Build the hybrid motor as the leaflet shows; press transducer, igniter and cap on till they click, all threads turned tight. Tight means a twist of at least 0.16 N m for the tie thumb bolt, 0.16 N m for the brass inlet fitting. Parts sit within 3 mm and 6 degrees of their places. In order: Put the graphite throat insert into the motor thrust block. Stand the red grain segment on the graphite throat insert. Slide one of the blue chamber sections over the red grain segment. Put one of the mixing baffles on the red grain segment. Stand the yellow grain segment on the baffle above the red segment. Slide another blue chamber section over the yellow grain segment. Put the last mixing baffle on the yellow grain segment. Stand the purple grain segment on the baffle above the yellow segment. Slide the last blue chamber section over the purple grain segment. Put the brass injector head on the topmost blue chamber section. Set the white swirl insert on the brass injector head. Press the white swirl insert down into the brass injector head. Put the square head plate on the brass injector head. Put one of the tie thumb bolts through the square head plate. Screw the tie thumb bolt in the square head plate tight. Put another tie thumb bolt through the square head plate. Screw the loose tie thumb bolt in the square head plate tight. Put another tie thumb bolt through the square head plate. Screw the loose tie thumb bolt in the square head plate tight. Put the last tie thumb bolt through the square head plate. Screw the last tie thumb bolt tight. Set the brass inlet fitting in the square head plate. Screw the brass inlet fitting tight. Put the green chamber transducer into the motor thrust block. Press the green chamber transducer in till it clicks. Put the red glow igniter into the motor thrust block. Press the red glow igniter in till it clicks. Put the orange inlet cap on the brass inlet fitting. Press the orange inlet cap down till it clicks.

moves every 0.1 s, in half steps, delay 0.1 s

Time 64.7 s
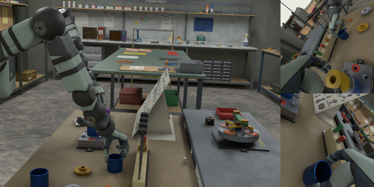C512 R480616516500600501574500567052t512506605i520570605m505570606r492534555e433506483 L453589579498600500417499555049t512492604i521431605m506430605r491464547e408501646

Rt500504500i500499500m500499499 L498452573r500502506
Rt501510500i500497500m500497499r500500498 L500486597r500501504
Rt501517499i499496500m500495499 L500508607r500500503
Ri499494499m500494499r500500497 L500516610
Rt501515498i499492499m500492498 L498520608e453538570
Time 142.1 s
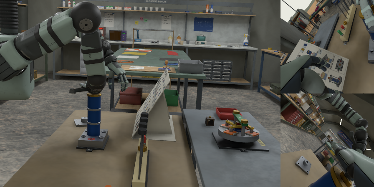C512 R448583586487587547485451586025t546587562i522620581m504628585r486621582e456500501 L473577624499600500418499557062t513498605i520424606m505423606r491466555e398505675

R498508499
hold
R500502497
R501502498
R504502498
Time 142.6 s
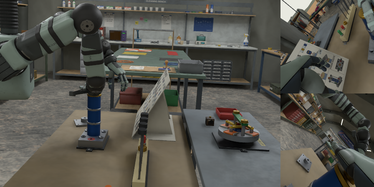C512 R448585586491588547483452586025t546587562i522620581m504628585r486621582e457501502 L473577624499600500418499557062t513498605i520424606m505423606r491466555e398505675

hold
R502500497
R503500500
hold
hold
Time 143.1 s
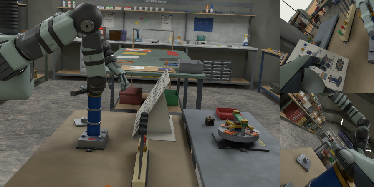C512 R449585587491588547483452586025t546587562i522620581m504628585r486621582e457501502 L473577624499600500418499557062t513498605i520424606m505423606r491466555e398505675

R500502497
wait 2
R498506499
R500510497
R500514497500500500500
R500520497
R500524497
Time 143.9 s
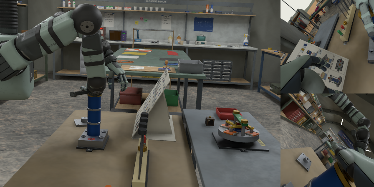C512 R449585586491588547483452586025t546587562i522620581m504628585r486621582e457502502 L473577624500600500418499557062t513498605i520424606m505423606r491466555e398505675

R501528496
R501534496
R501538496
R501542496
R501544496
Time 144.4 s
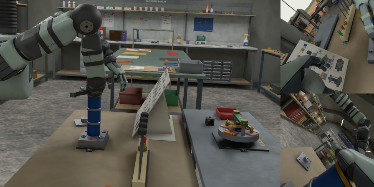C512 R449586587493588547482453586025t546587562i522620581m504628585r486621582e458502503 L472577624500600500418500557062t513498605i520424606m505423606r491466555e399505675

hold
hold
R499520494 L499496489501488508500t500498500i500502500m500502500
R499492494 L496492476505476517500t500496500i500501500
R500452497 L493486461507470521500t500499500i500500499m500501500
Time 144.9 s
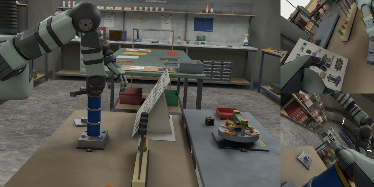C512 R449586586493589545482455587025t546587562i522620581m504628585r486621582e457501503 L472577623496600501415496552061t513497605i520424606m505424606r491466555e400504674

R497416490 L486480450507470521500t500499500i499500500m500501500
R489422456 L478478444505472519500i500501500
R484454421 L477480446506472518500
R485482399 L481482447507470521500
R489498392 L485484448507470521500
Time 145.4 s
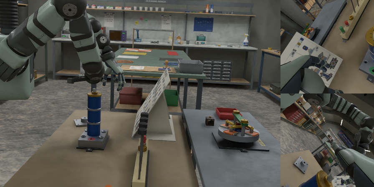C512 R448571575491588547483452586025t546587562i522620581m504628585r486621582e447491491 L468572611477597503407477527058t513496605i520425605m505425606r491466555e408493661

R489508392500500500500 L484486449505470519500
R485514396 L483486451505472519500
R485518409 L480486451505472519500
R487520423 L480486451505472519500
R491520447 L482488452503482512500
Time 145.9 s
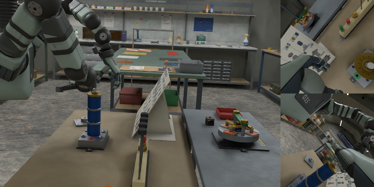C512 R445574549491587548483451586025t546587562i522620581m504628585r486621582e434491469 L463569597459591500409459500058t513496605i520425605m505425606r491466555e415486644

R496518469 L482488452
R499512489 L480488454
L479490453e510498475
L479494455
R497500500 L483500464
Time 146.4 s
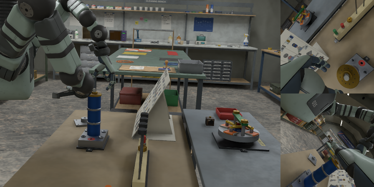C512 R444577543491588547483452586025t546587562i522620581m504628585r486621582e431492465 L458566584456590499410456495058t513496605i520425605m505425606r491466555e418484634

L489504476
L493508487
L495506496
hold
hold
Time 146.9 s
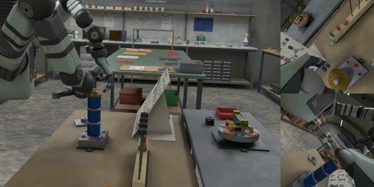C512 R444577543491588547483452586025t546587562i522620581m504628585r486621582e431492465 L456567579456590499410456495058t513496605i520425605m505425606r491466555e420484630

hold
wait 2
R498500503
L496500505
R498498503
R498498503
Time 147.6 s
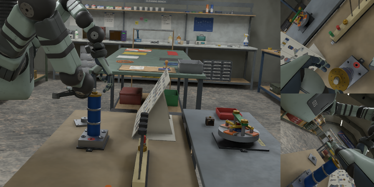C512 R444577543491588547483452586025t546587562i522620581m504628585r486621582e432493466 L456567579456590499410456495058t513496605i520425605m505425606r491466555e419484630

hold
hold
L499506502500498500500
L498514503500494500500t500495500i500502500m500503500
L498520503500492500500t499500500i500501500m500501500
L499520504500492500500t500498500i500501500m500502500
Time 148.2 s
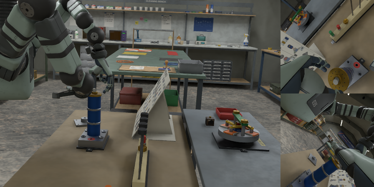C512 R444577543491588547483452586025t546587562i522620581m504628585r486621582e432492466 L456568580456590498411456493057t513495605i520426605m505426606r491466555e420484630

L499516504500494500500t500501500i500501500
L499510502500496500500
L497506500
hold
hold
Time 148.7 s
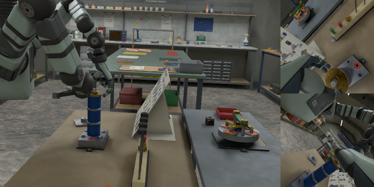C512 R444577543491588547483452586025t546587562i522620581m504628585r486621582e432492466 L456572580456590496411455489054t513494605i520427605m505427606r491466555e422486630

hold
L499496502t500498500i500503500m500504500
L500496503t500496500i500505500m500505500
Lm500505500
Lt500496500i500505500m500504500
Lt500496500
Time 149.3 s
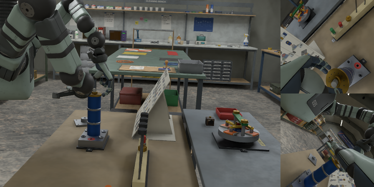C512 R444577543491588547483452586025t546587562i522620581m504628585r486621582e432492466 L457572580456590496411455489046t513491605i520432605m505432606r491466555e422486630

Lt500500499i500501500
Lt500490499i499505500m500506499r500500499
L497502500t500499500i500501500m501501500r500500501
Lt500496500i500502500m500502499r501500500
Lt500499500i500499500m500499500r500500501
L499502502t500499500m500499500
Lt500499500
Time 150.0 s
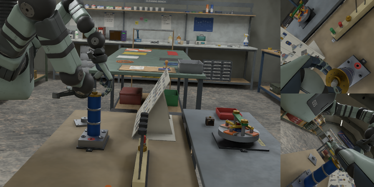C512 R444577543491588547483452586025t546587562i522620581m504628585r486621582e432492466 L457572580456590496411456489040t513488604i520435606m505436605r492466555e422486630

Lm501499500
L496500502t500498500
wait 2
Lt500499500m499502500
Lt500495500i500502500
L499500502t501481497i499510499m499509498r500500498
Lt503466489i499517496m500515495
Lt504460484i498521494m500519493r500500497
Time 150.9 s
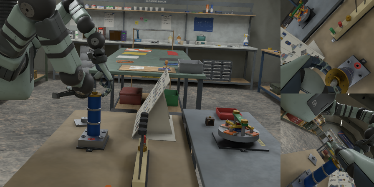C512 R444577543491588547483452586025t546587562i522620581m504628585r486621582e432493466 L457573580456590496411456489038t513486605i520435606m505435605r491466555e422486630

Lt503469488i498518495m500515494
Lt500504501i500501500m500500501r500500502
hold
L499502502t500504501
hold
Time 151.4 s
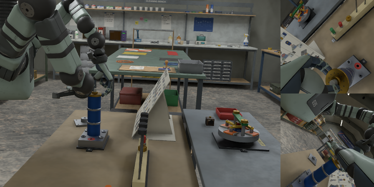C512 R444577543491588547483452586025t546587562i522620581m504628585r486621582e432493466 L457573580456590496411456489036t513485605i520437605m505437605r491466555e422486630

Lm500501500
L496500502t500498500
Lt500497500i500501500
hold
Lt500496499
hold
Lt500496499
Lt500498500i500499500m500499500
Lt501500500i500497500m500497500
hold
Li499498500m500497500
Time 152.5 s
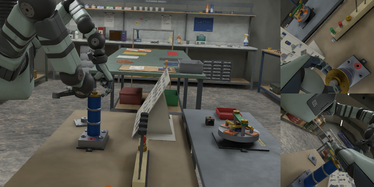C512 R444577543491588547483452586025t546587562i522620581m504628585r486621582e432492466 L457573580456590496411456489038t513486605i520435605m505435605r491466556e422487630

Lt500501500i500499500m500499500
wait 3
Lt500504500i500497500m500498500
L497498500t500507500i500494500m500494500
L497496500t500510500i500491500m500491500
Lt500509500i500492500m500492500
L498498503
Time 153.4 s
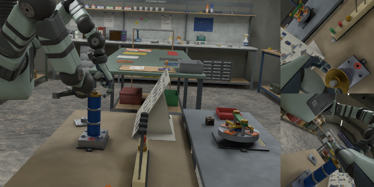C512 R444577543491588547483452586025t546587562i522620581m504628585r486621582e432492466 L457573580456590496411455489054t513494605i520427605m505427606r491466556e422486630

hold
Lm500499500
hold
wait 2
L497486500498506496500
L497466500495520491500
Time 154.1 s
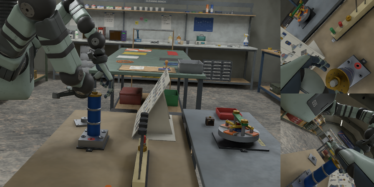C512 R444577543491588547483452586025t546587562i522620581m504628585r486621582e432492466 L457573580456590496411456489062t513498605i520424605m506424606r491466556e422486630

R496488502 L494440501494530485500
R496468502 L493418502494532485500
R498456516 L488426521494532485500
R500458541 L485460554494534485500
R504474569 L481496585494534485500e453524601
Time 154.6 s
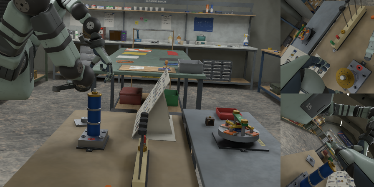C512 R444571545491588547483452586025t546587562i522620581m504628585r486621582e428489466 L456557583467594502407467517062t513498605i520424605m506424606r491466556e412480638

R509496589 L483516596492532484500e451540610
R509512594 L481526595494532485500e450550605
R509518591 L479530591494532485500
R506522586 L477532587495532483500
R506524586 L477534587495532483500
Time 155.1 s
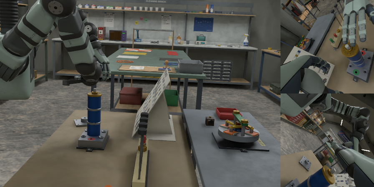C512 R447572568491588547483453586025t546587562i522620581m504628585r486621582e441490481 L452562607481598503413482545062t513498605i520424605m506424606r491466556e398491665

R504526582 L479536581495534483500
R505526571 L484538569494534485500
R503526551 L486534550496532486500
R502522530 L490526528497528488500
R500514510 L494516513499520489500
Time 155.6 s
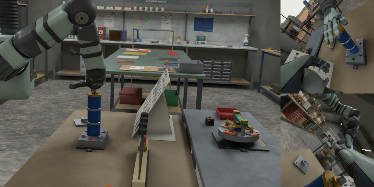C512 R449578586491588546483453587025t546587562i522620581m504628585r486621582e453496499 L449571624495600501427496568062t513498605i520424605m506424606r491466556e381511683

R500506500 L498506503499510494500
hold
L498498496
hold
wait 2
R499498494 L498498496
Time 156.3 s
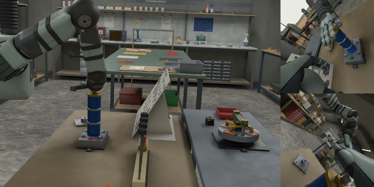C512 R449580587491588547483452586025t546587562i522620581m504628585r486621582e455498501 L449573626499600500433500575062t513498605i520424605m506424606r491466556e378515685

L499498494
hold
R498500496
hold
hold
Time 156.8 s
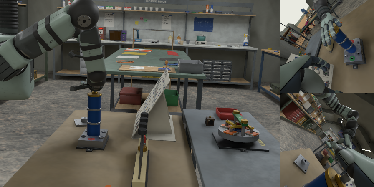C512 R449580587491588547483452586025t546587562i522620581m504628585r486621582e455498501 L449573625499600500433500575062t513498605i520424605m506424606r491466556e379515684

R498508499
R498516499
R498518499
R498516499
R498514499502498501500
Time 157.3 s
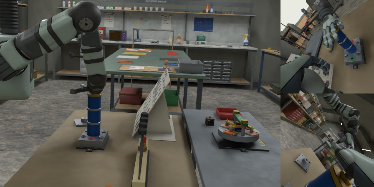C512 R449584587491588547483453586025t546587562i522620581m504628585r486621582e456500502 L449573625499600500433500575062t513498605i520424605m506424606r491466556e379515684

R497514498
R498514496
R501518496
R501524496500502503500 L498498499
R499530494
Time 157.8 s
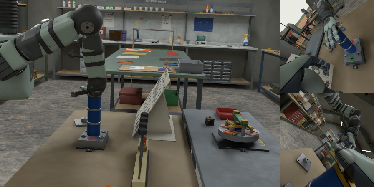C512 R449585587491588547482452586025t546587562i522620581m504628585r486621582e458502502 L448573625500600500433500575062t513498605i520424605m506424606r491466556e379515684

R499534494499500504500
R499538494499500507500
R499536494
R499534494
hold
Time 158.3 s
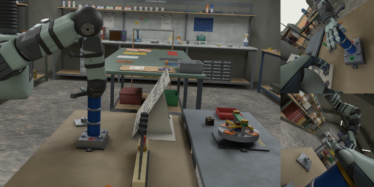C512 R449587587491588547483452586025t546587562i522620581m504628585r486621582e459504503 L448573625500600500433500575062t513498605i520424605m506424606r491466556e379515684

R499534494
hold
hold
R501510496495506506500 L495518506500504500500t500497500i500503500m500503500
R500484497489512507500 L485538516500506500500t500495500i500505500m500505500
R497444500489516507500 L475558529500506500500t500499500i499500500m500500499
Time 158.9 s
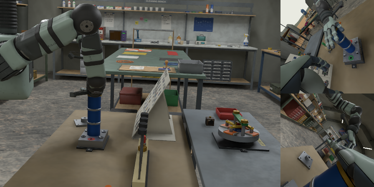C512 R450587586492590543486456589025t546587562i522620581m504628585r486621582e457502503 L448576626499600500435500576060t513497605i520425605m505425606r491466556e379515685

R498412496489516504500 L467570532500506500500t500487500i499506500m500506499r500500499
R519428469486516502500 L461578533500506500500t500499500i500501500m500501500r501500500
R545464444486514502500 L463580534501506498500t500493500i500504500m500504500
R566496430486516502500 L468582534501506498500t500503500i501499500m500499501
R572514425484516500500 L471582530502506501500i500499500m500499500
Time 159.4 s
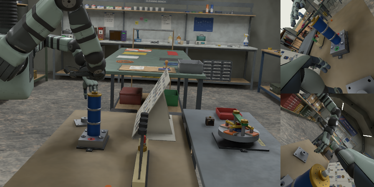C512 R456573579495594533500467594025t546587562i522620581m504628585r486621582e444486498 L439595636500600500439500579048t513490605i520430605m505429605r492466555e370529688

R571522426484516500500 L473576527502506501500m500499500r499500500
R566524427486514499500 L477564523500506500500
R564526426484514498500 L483546515500506500500
R564530428483514499500 L489530507
R566534430484516500500 L496514502501502498500
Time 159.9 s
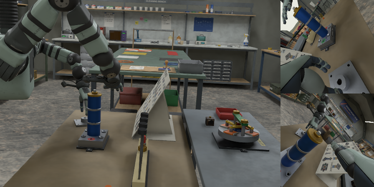C512 R472579561498598521512479597025t546587562i522620581m504628585r486621582e443486491 L434611642499600499443500582051t513492605i520429605m505428605r491466555e365537688

R563538433484516500500
R556538439483516499500 L498498499
R543536452484514498500
R528530468486514499500
R514524483487512500500
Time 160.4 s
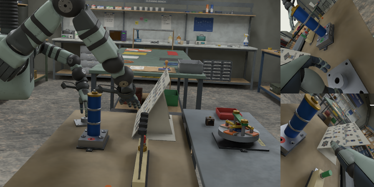C512 R489590543500600505527495596025t546587562i522620581m504628585r486621582e446490490 L434613642500600500444500583051t513492605i520428605m505428605r491466555e365537688

R506514492493508499500
hold
hold
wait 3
R497498500
hold
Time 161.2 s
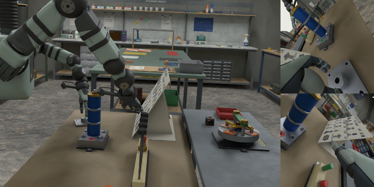C512 R490592542500600501531499595025t546587562i522620581m504628585r486621582e447490493 L434613642500600500444500583051t513492605i520428605m505428605r491466555e365537688

hold
R498500499
hold
L498500499t500499500i500501500m500502500
L498510499t500496500i500504500m500505500
L500520500500502500500
L500526500t500496500i500505500m500505500
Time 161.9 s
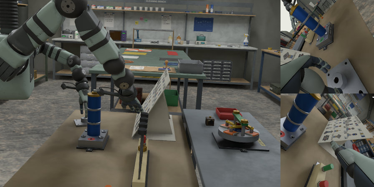C512 R490592542500600501531499595025t546587562i522620581m504628585r486621582e447490493 L434615642500600500444500583047t513490605i520431605m505431605r491466555e365537688

L500526497t500496500i500505500m500505500
L498520499t500496500i500505500m500505500
L498514499t500496500i500505500m500505500
Lt500496500i500505500m500505500
Lt500495500i500505500m500505500
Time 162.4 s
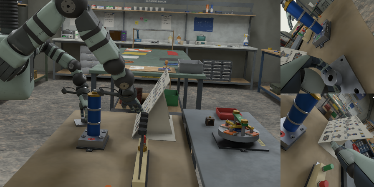C512 R490592542500600501531499595025t546587562i522620581m504628585r486621582e447490493 L434620642500600500445500583035t513485605i520438606m505438605r491466555e369535688

Lt500496499i500502499m500502499
Lt500487497i500506498m500505498r500500498
Lt501479495i499510498m500509497
Lt502477494i499511498m499510497r500500497
Li498512497m499512496
Lt502477493i498513497r500500498
Lt502481495i499511498m500510497r500500498
Lt501484496i499509498m501508497r500500498
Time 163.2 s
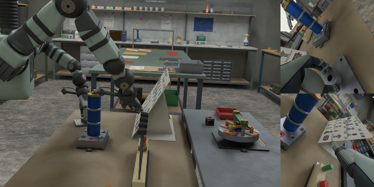C512 R490592542500600501531499595025t546587562i522620581m504628585r486621582e447490493 L434620642500600500445500583030t513483604i520440605m504440605r491466552e369535688

Lr500500498
Lm500508498r500499498
Lr500499498
L497494498502502501500
L498476496502504501500
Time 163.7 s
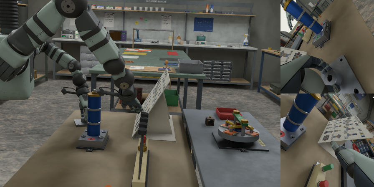C512 R490592542500600501531499595025t546587562i522620581m504628585r486621582e447490493 L434620642500600500445500583031t513483604i520440605m505440605r491465549e370535688

L501452493500508500500t502483496r500499498
L505426481498508499500t502481495i499509498m500509497
L509408469500508500500t502479494i498511497m500510496
L512404456500510500500t502476493i498512497m500511496r500499500
L515406448500510500500e531460496
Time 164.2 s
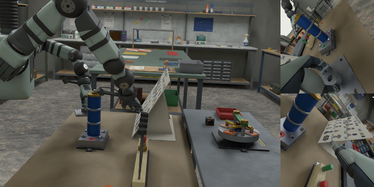C512 R490592542500600501531499595025t546587562i522620581m504628585r486621582e447490493 L436604638500600500450500587030t513483604i520440605m505441605r491464547e368533688

L518412442500508500500
L517416440500508500500
L518418435500510500500
L518422432500510500500
L520424429500510500500
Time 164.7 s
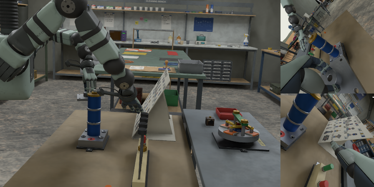C512 R490592542500600501531499595025t546587562i522620581m504628585r486621582e447490493 L440582623499600501458499591030t513483604i520440605m505441605r491464547e378520686

L522426428500508500500
L523430426498508499500
L522432423498510499500e554450461
L522436421500510500500
L522442418500508500500
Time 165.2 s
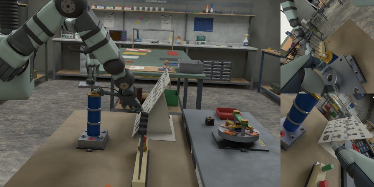C512 R490592542500600501531499595025t546587562i522620581m504628585r486621582e447490493 L446564603499600501466499594030t513483604i520440605m505441605r491464547e391503677

L526450413498508499500
L526464413498508499500
L521492425500510500500
L516516441500510500500
L510528467498508499500
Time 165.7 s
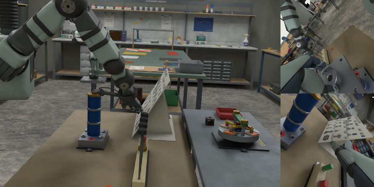C512 R490592542500600501531499595025t546587562i522620581m504628585r486621582e447490493 L453557582499600501474498597030t513483604i520440605m505441605r491464547e406493662

L503526490498506499500
L497514500
hold
hold
L497498500
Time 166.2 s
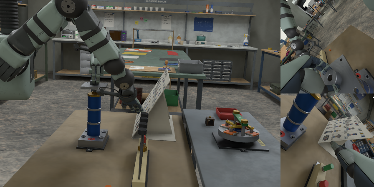C512 R490592542500600501531499595025t546587562i522620581m504628585r486621582e447490493 L454562579499600501478499597030t513483604i520440605m505441605r491464547e411494659

hold
hold
hold
L498498503
hold
hold
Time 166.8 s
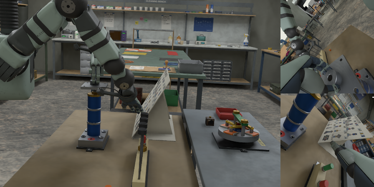C512 R490592542500600501531499595025t546587562i522620581m504628585r486621582e447490493 L454562579499600501478499597030t513483604i520440605m505441605r491464547e411494659

hold
L497498500
L497502500500502500500t501477494
L496504499498504499500
L496504499498504499500
L497504500
